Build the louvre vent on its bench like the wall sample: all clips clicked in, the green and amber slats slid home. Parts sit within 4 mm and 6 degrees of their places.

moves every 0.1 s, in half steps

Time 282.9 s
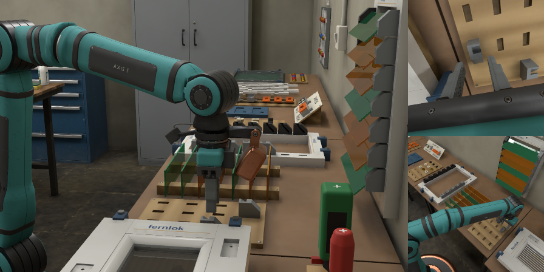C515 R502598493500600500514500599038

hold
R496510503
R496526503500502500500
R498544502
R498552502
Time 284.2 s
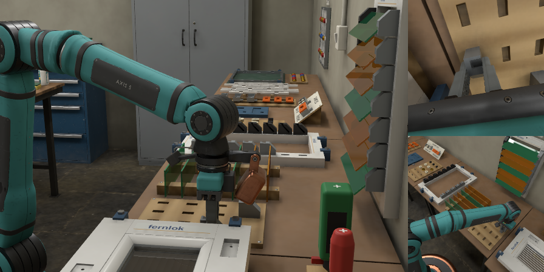C515 R502611493500600500514500599021

R498498502
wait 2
R498496502
R498488502
R498474502
R498450500
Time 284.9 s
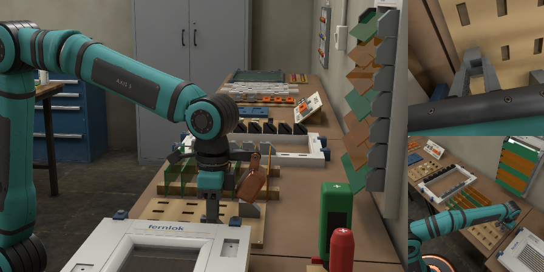C515 R502609493500600500514500599021

R498426502
R501402510
R508392525
R520406554
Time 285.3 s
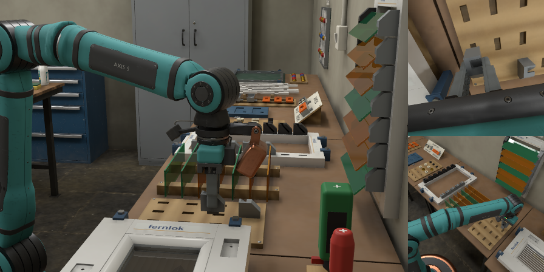C515 R503594494500600500514500599021

R534432582
R546464606
R552484618
R552496624
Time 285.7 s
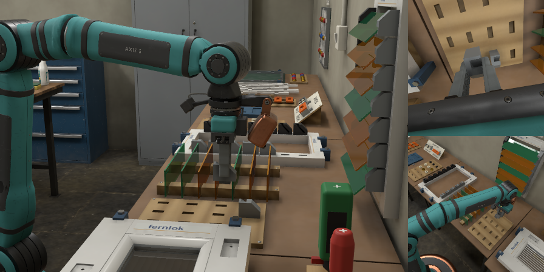C515 R509586508500600499514501599021

R553500626
R553500628
R553498628
R555498625
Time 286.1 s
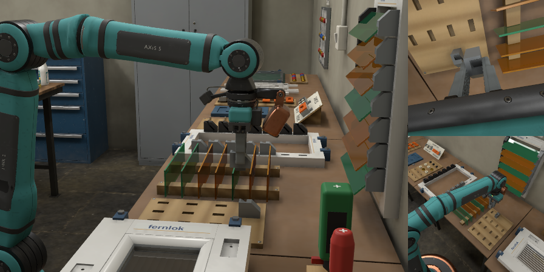C515 R520586533499600499514501599021

R555496625
R555498625
R553498628
R553498628
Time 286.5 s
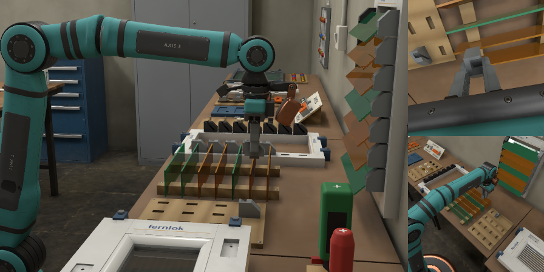C515 R530586555500600499514501599021

R555500627
R555498625
R555498625
R553498626
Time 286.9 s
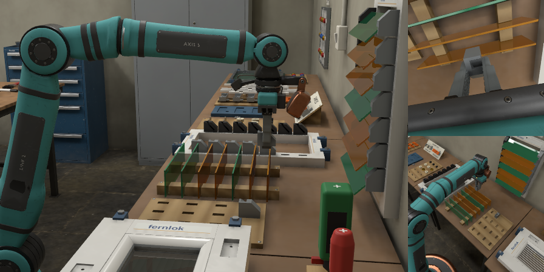C515 R540586577500600499514501599021

R555498625
R554498623
R554500623
R552506622
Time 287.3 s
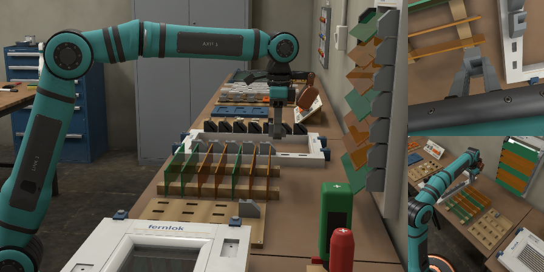C515 R550586599500600499514501599021

R547518614
R538542592
R525564563
R513566532
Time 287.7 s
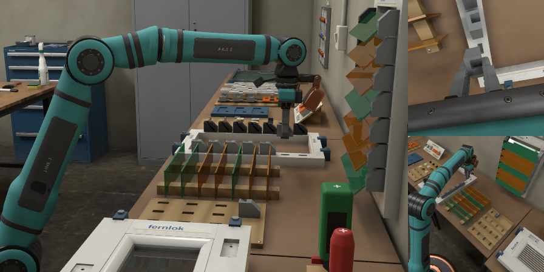C515 R557592617500600499514501599021

R504552512
R498528502
hold
hold
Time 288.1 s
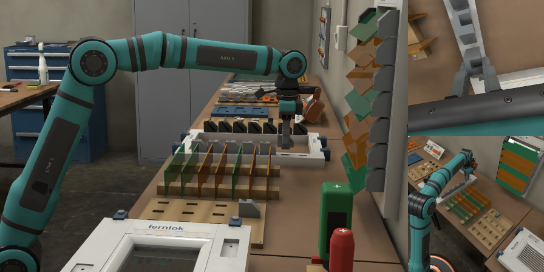C515 R558600618500600500514500599021

hold
hold
hold
R499498496
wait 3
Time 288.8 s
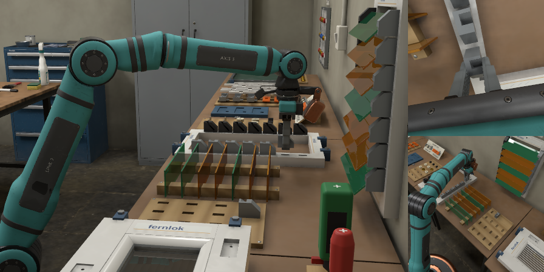C515 R558600618500600500514500599021

R497506496
R497516496
R497522496
R498522498
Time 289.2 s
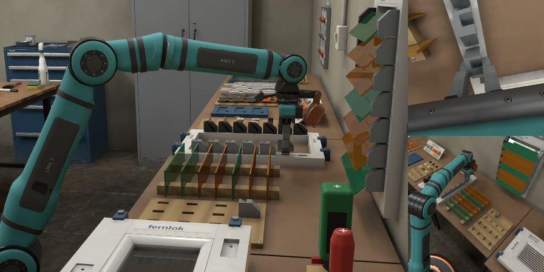C515 R558603618500600500514500599021

R498520498
R498522498
R498524498
R498522498
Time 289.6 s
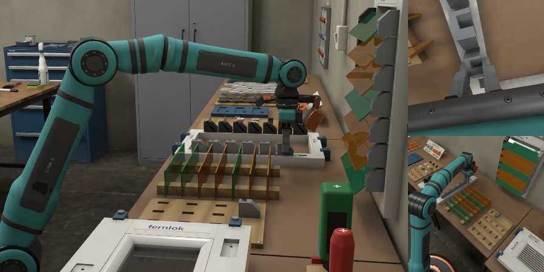C515 R558606618500600500514500599021

R498526498
R498530498
R497532496
R497530496
R497520496
R497510496
R497500496
R497492496
hold
R497490496
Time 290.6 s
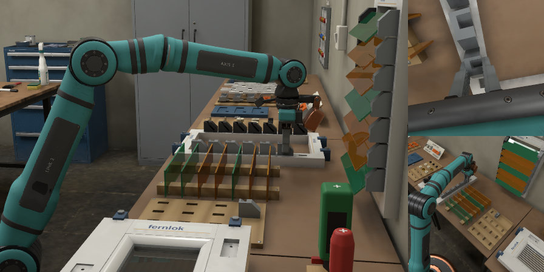C515 R558606618500600500514500599021

hold
hold
R497494496500500500517
R497498496
hold
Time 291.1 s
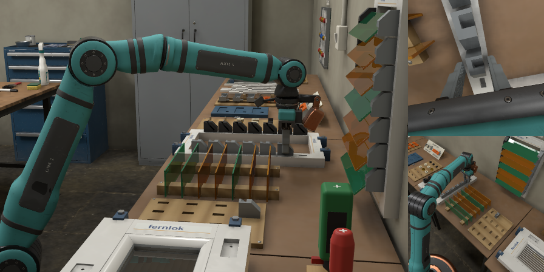C515 R558606617500600500514500599038

R500498500
R500488500
R498476500
R497454496
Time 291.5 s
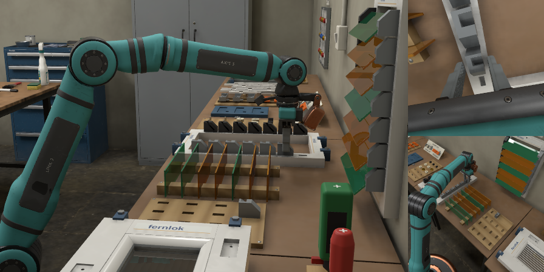C515 R558605618500600500514500599038

R495436491
R487428469
R480432446
R469454414
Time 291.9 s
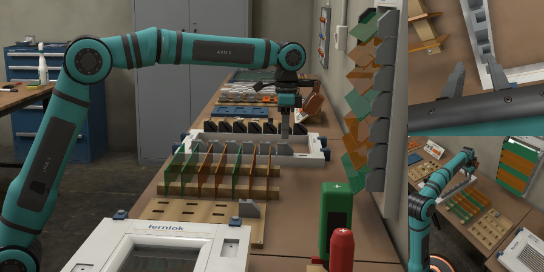C515 R556592612500600500514500599038

R462476390
R456492377
R456498375
R456498375
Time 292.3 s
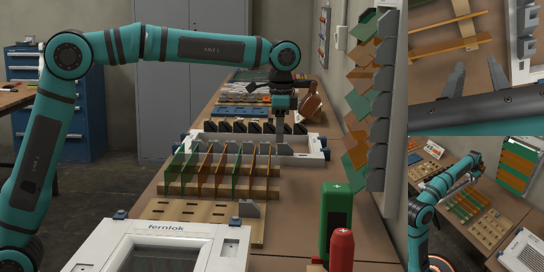C515 R550591593500600501514499599038

R456498375
R455496373
R456496375
R456498375
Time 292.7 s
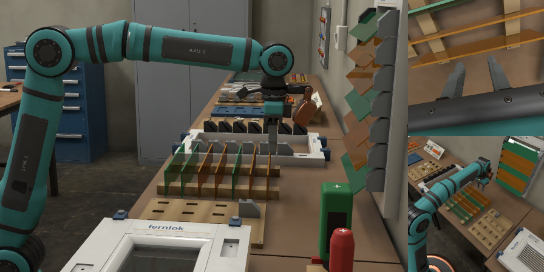C515 R542591571500600501514499599038

R456498375
R456498375
R456498375
R454496377
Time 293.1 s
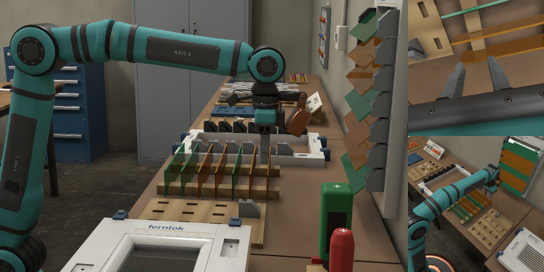C515 R534591546500600501514499599038

R456496377
R456498377
R456500381
R463510396498500498500
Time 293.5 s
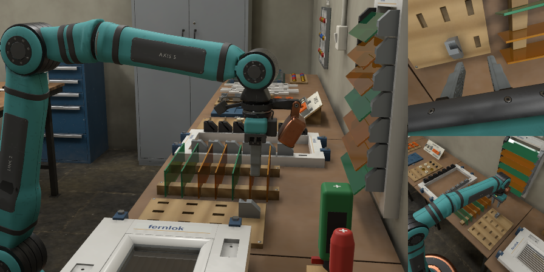C515 R526591524500600501514499599038

R470524419
R481536452
R489536477
R495522495
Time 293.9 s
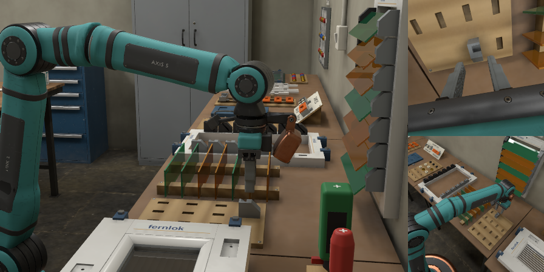C515 R523597516501600500514500599038

hold
R498500500
hold
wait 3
R499496504
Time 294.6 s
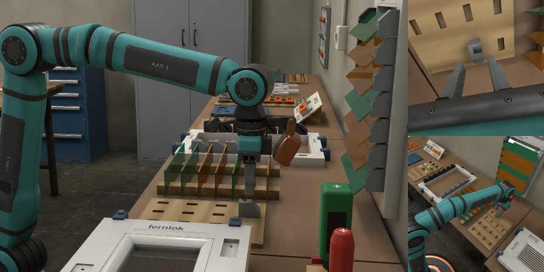C515 R523598515500600500514500599038

hold
hold
R496498503
hold
hold
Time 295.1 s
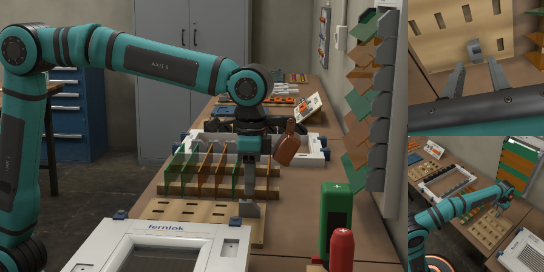C515 R523598516500600500514500599038

R498510502
R498526502
R498544502
R498552502
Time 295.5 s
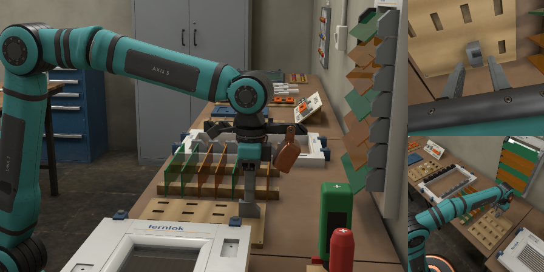C515 R523604516500600500514500599038

R496550503
R498540502
R496524503
hold
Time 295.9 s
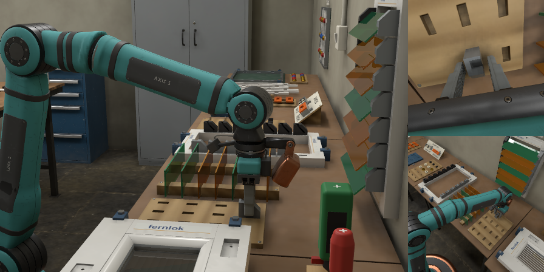C515 R523611516500600500514500599038

hold
R498496500500500500462
hold
hold
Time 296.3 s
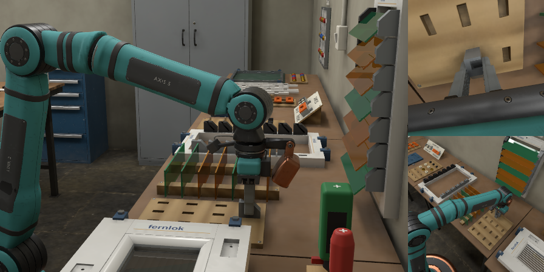C515 R523611516500600500514500599021

R498498502
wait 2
R498496502
R498488500
R498474500
R498450500
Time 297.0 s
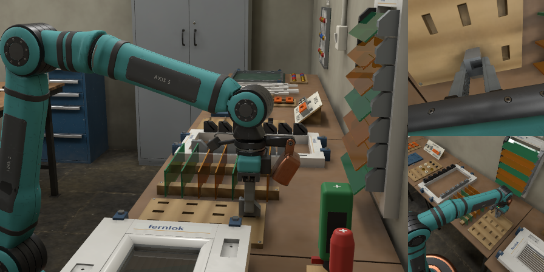C515 R523609516500600500514500599021

R499428504
R501404510
R507392523
R521404549
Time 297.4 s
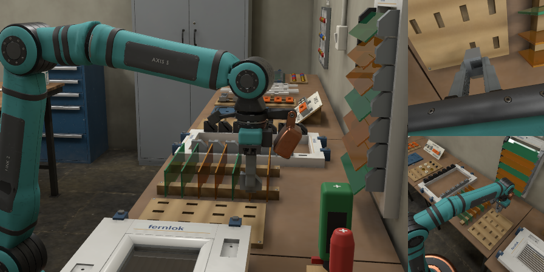C515 R524592518501600500514500599021

R536430578
R547464602
R551484616
R554494623
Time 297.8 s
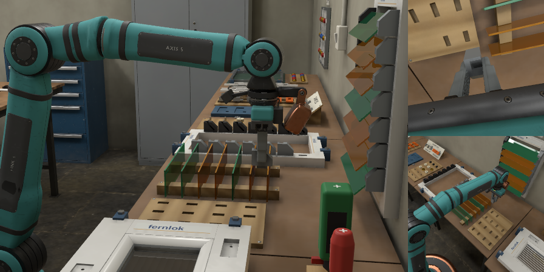C515 R533586536500600499514501599021

R556498623
R557498625
R556498623
R556498623
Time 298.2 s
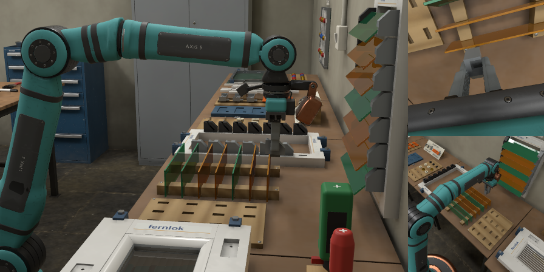C515 R543586557500600499514501599021

R556498623
R556498623
R556498623
R556498623
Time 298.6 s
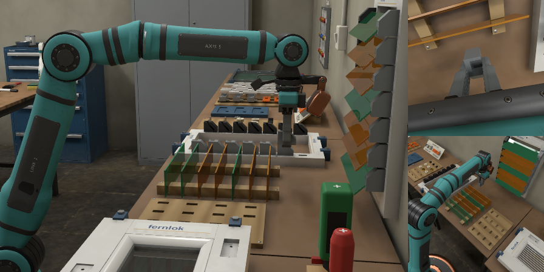C515 R553586579500600499514500599021

R556498623
R554498623
R554500622
R553506618
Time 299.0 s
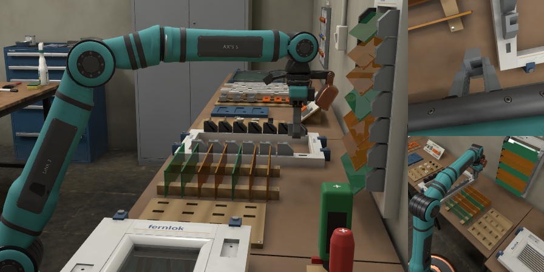C515 R562586598500600499514500599021

R550520610
R541544587
R527564561
R513564531
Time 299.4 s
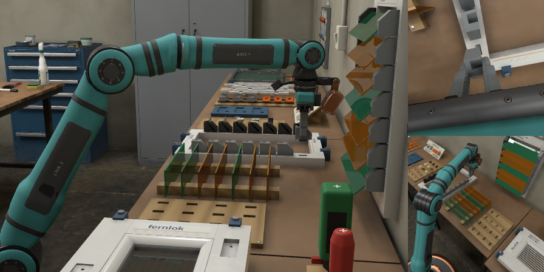C515 R571595616500600500514500599021

R504552512
R498528502
R498510498
R498500498
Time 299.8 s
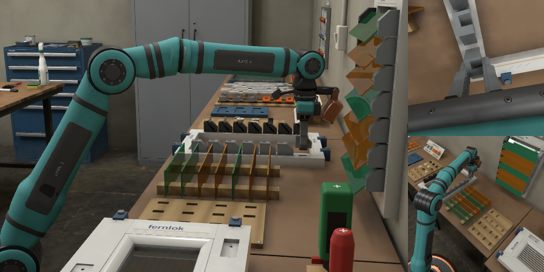C515 R571600617500600500514500599021

hold
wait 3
R497496496
hold
hold
